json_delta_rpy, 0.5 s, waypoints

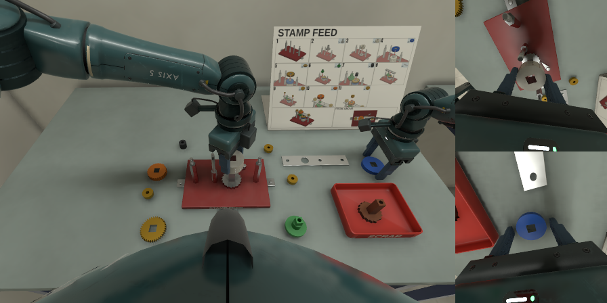R 479 -415 14, -1 -1 -100, 100 1 -1, 73. L 424 -11 104, 0 0 -100, 86 -52 0, 53. Base. Head 0 50. Camera 107 0 511, 64 0 -77, 0 -100 0

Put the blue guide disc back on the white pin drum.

{"right": {"position": {"x": 0.2, "y": 0.5, "z": -1.2}, "rotation": {"roll": 0.0, "pitch": -0.1, "yaw": 0.0}}, "left": {"position": {"x": -0.1, "y": 0.5, "z": -20.9}, "rotation": {"roll": 0.0, "pitch": -0.1, "yaw": 0.0}, "grip": 0.39}}
